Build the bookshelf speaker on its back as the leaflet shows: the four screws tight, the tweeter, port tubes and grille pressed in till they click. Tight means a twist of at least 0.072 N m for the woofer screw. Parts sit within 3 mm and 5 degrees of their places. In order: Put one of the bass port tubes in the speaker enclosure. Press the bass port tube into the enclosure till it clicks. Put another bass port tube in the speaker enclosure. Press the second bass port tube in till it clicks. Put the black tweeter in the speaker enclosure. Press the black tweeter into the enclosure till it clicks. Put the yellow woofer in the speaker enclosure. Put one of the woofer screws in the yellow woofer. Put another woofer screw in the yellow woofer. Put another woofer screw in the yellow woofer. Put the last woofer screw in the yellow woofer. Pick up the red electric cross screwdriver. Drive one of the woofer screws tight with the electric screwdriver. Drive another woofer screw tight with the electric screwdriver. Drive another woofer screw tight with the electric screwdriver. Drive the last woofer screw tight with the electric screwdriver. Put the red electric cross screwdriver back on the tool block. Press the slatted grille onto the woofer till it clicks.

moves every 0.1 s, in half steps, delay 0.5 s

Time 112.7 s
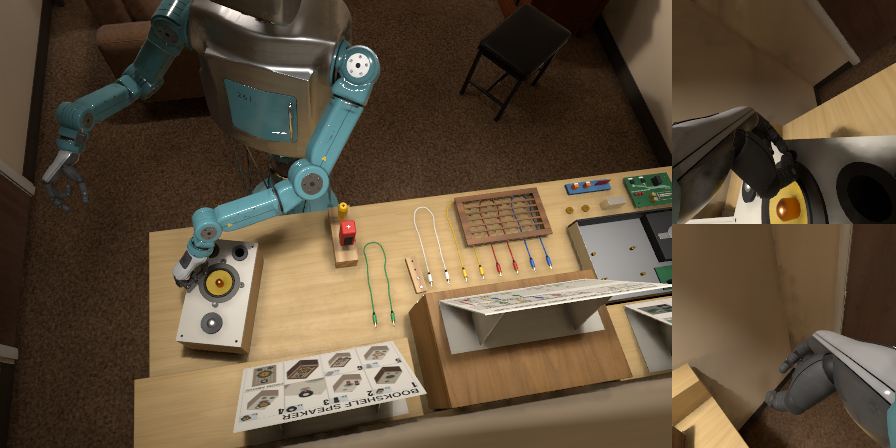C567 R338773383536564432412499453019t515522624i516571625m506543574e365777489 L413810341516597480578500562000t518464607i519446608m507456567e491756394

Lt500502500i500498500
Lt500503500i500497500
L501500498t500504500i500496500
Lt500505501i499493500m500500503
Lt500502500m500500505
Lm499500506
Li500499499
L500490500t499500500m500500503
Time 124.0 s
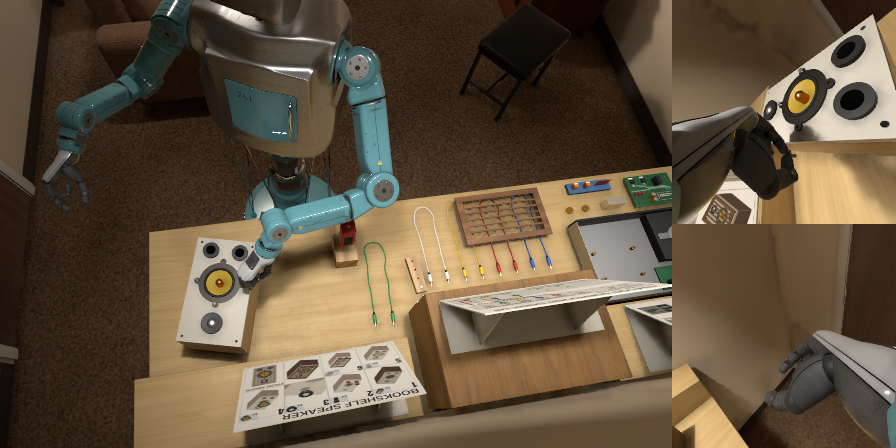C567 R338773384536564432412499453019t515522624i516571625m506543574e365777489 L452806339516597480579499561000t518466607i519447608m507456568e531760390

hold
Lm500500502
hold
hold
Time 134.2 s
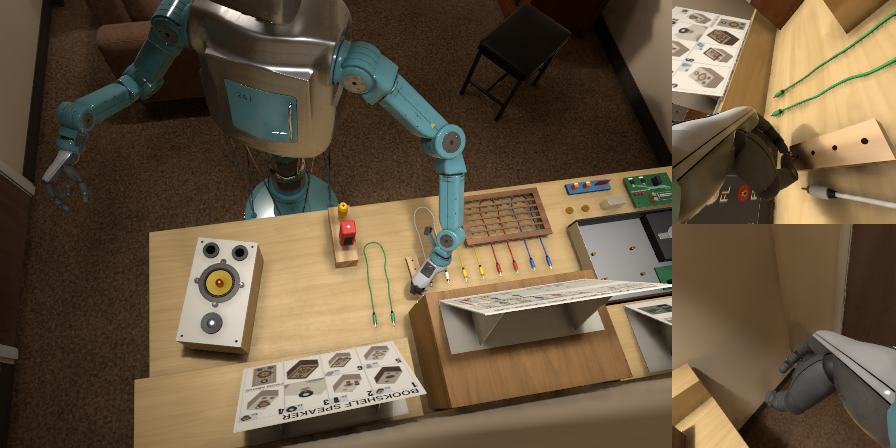C567 R338773384536564432412499453019t515522624i516571625m506543574e365777489 L581847347518597481572500570000t518465606i519447607m507455564e582755425

L459476505
L459476505502502501500
L459476505
L448466504502500501500
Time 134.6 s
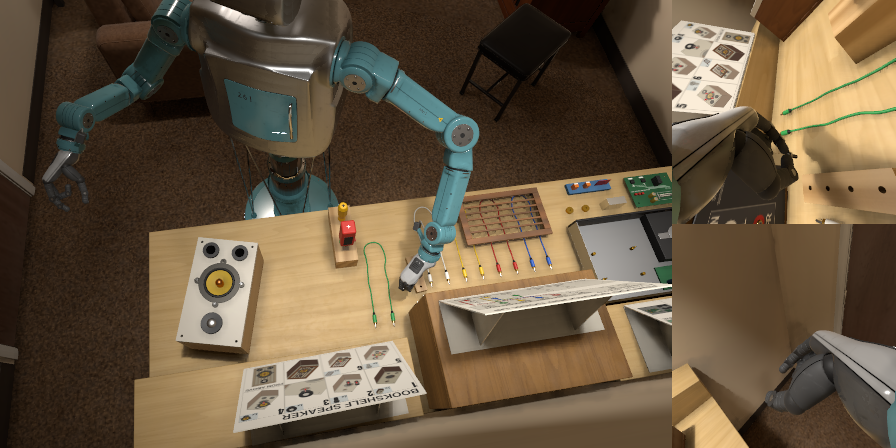C567 R338773384536564432412499453019t515522624i516571625m506543574e365777489 L569837347519596481572500569000t518465606i519447608m507455564e588742422

L428452505
L412440503500502500500
L408438505
L405440506
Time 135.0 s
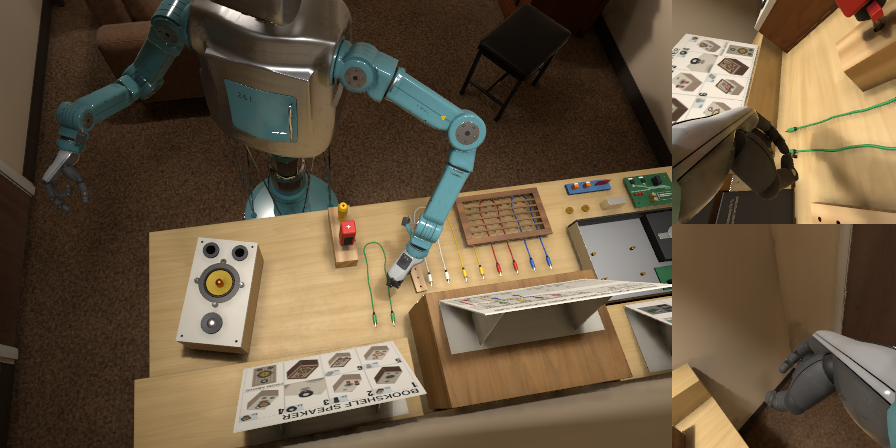C567 R338773383536564432412499453019t515522624i516571625m506543574e365777489 L559830348518597481573500568000t518465606i519447608m507455564e590734420

L403444505e487518484
L400450505500502500500
L398458506500504500500
L392470507
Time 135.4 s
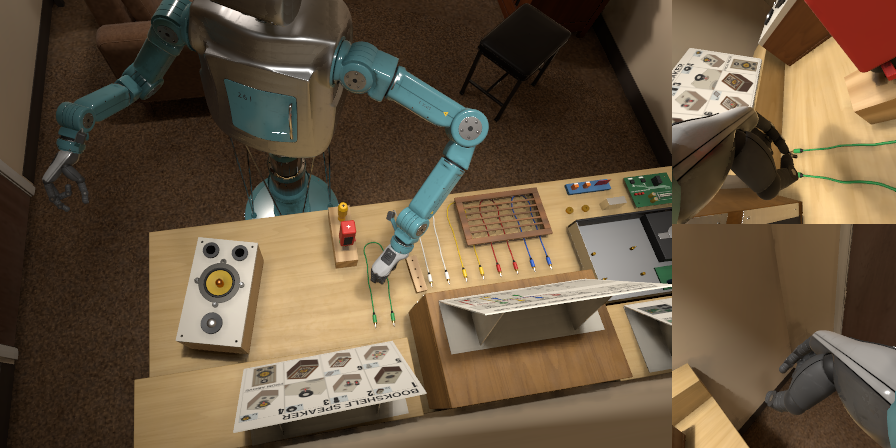C567 R338773384536564432412499453019t515522624i516571625m506543574e365777489 L546822349517597481573500568000t518465606i519447608m507455564e590733421

L391482505
L388490506500502500500
L388496506t500498499i500503498m500500501
L387498508500504500500m500500502
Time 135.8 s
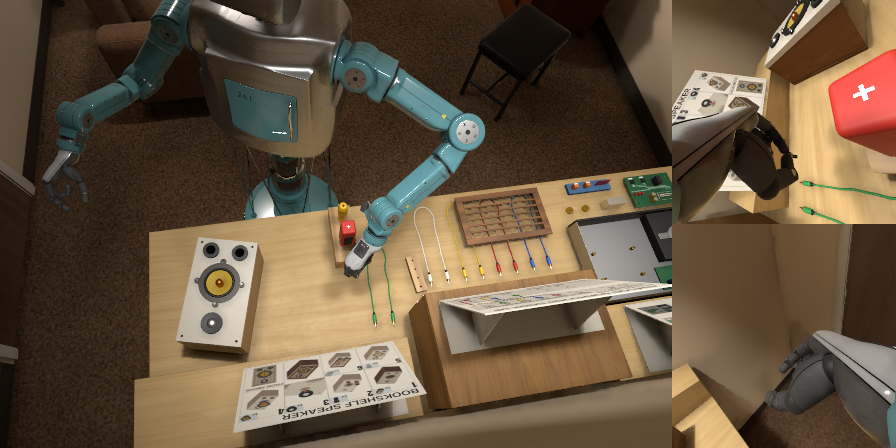C567 R338773384536564432412499453019t515522624i516571625m506543574e365777489 L523809350518597481574500567000t518465606i519447608m507455564e586740416

L387500508m500501503
L388500506
L389500507499502502500
L388500509e403528470
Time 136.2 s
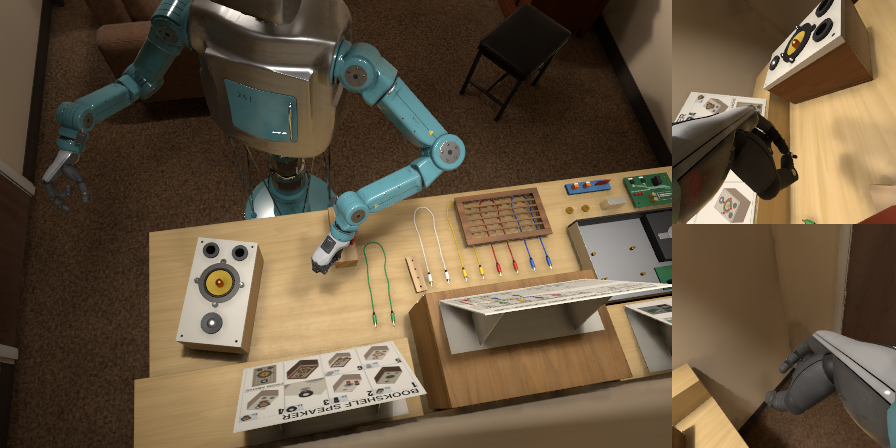C567 R338773384536564432412499453019t515522624i516571625m506543574e365777489 L503805351517597481575500566000t518465606i519447608m507455564e577751411

L387500508500502500500
L388500506500502500500
L388500506500504500500
L392500507
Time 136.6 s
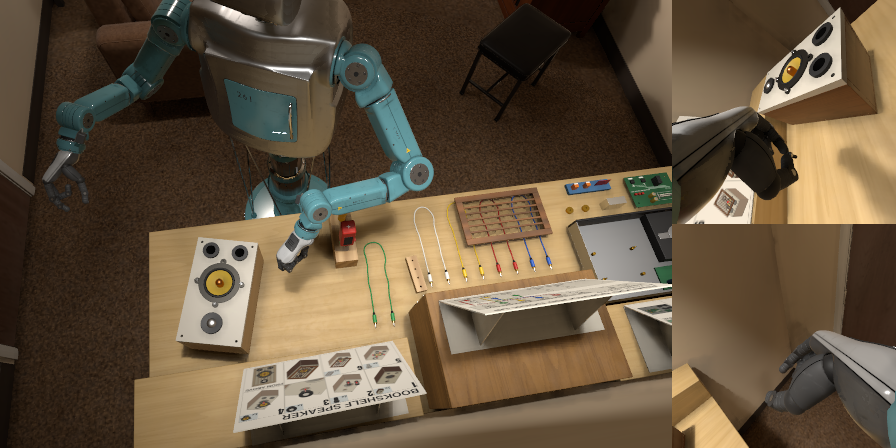C567 R338773383536564432412499453019t515522624i516571625m506543574e365777489 L477805352517597481576500565000t518466607i519447608m507456567e553766402

L397500507e405492489
L415500506499502502500t500497499e425484488
L439498503i501504498m500499499
L466500503t500496498i501505497
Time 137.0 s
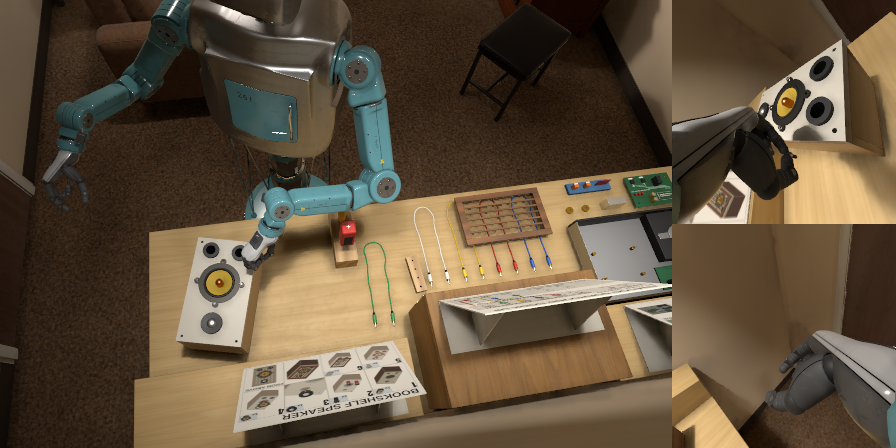C567 R338773383536564432412499453019t515522624i516571625m506543574e365777489 L453805354517597481577499564000t518466607i519447608m507457567e531769397

L486500502m500499498
Lt500495498
hold
hold
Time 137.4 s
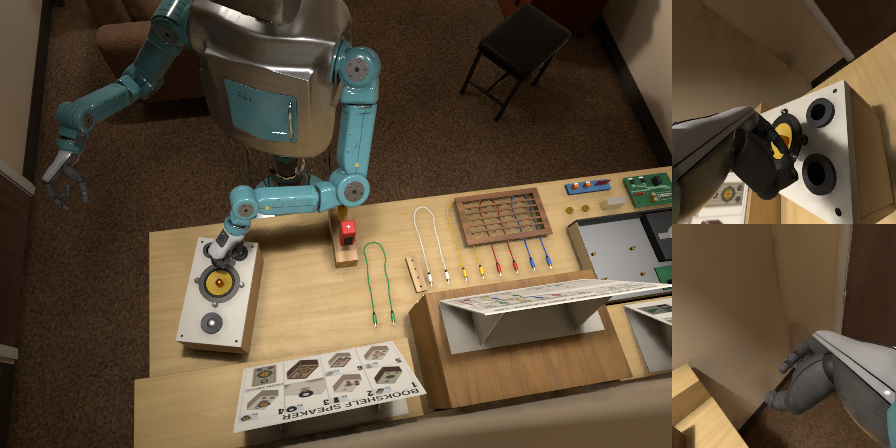C567 R338773383536564432412499453019t515522624i516571625m506543574e365777489 L434805355517597480578499563000t518466607i519447608m507457567e514767395

hold
hold
L498510499
L497518498
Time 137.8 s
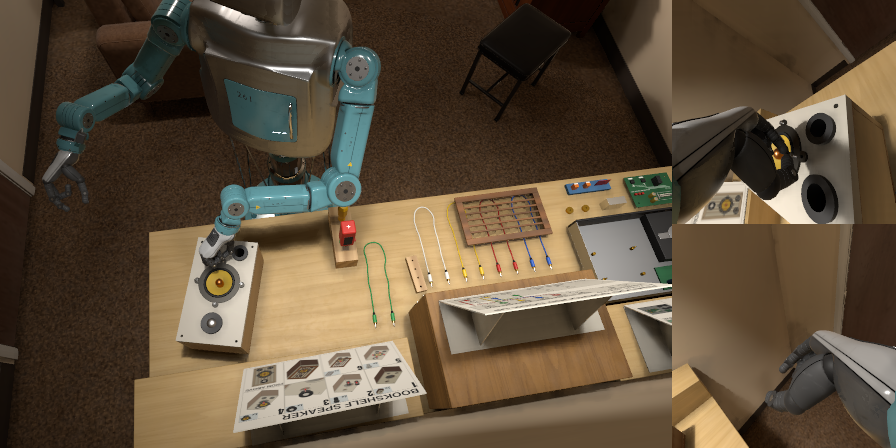C567 R338773384536564432412499453019t515522624i516571625m506543574e365777489 L431805355516597480578500562000t517466607i519448608m507455565e513767395

L497520498
L498514499
L500508500
hold
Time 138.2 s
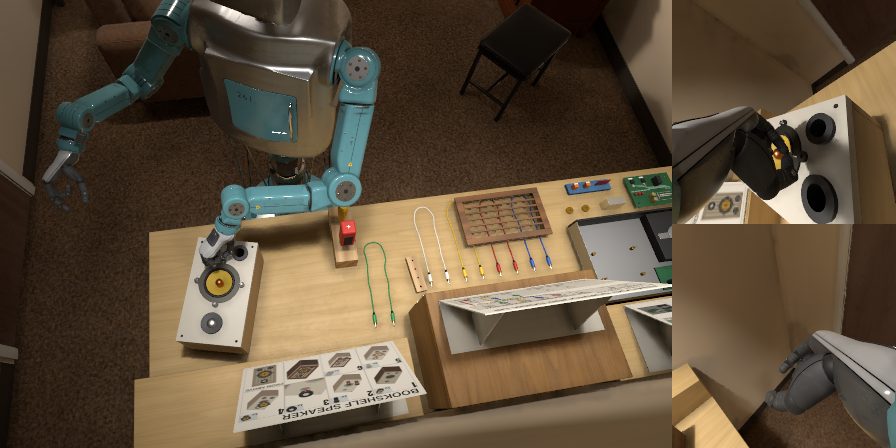C567 R338773384536564432412499453019t515522624i516571625m506543574e365777489 L431805355516597480578500562000t517466607i519448608m507455565e513767395

hold
L500506500
L502510501
hold
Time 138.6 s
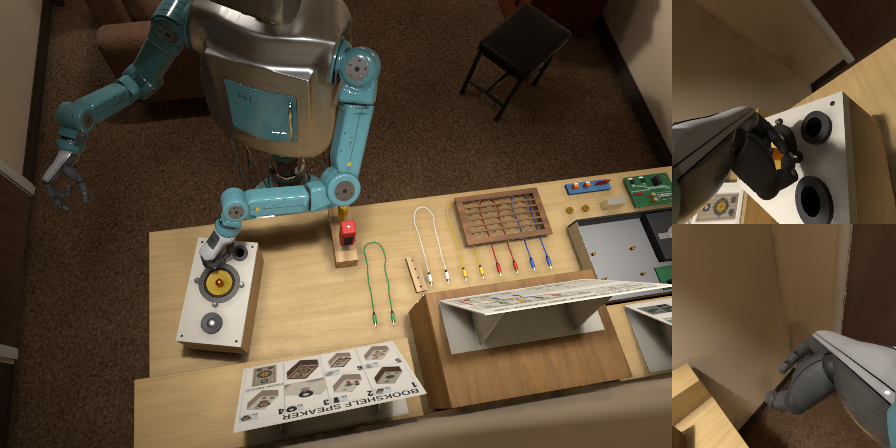C567 R338773384536564432412499453019t515522624i516571625m506543574e365777489 L430809355516597480578500562000t517466607i519448608m507455565e512767396

hold
hold
L500496500
L500488500
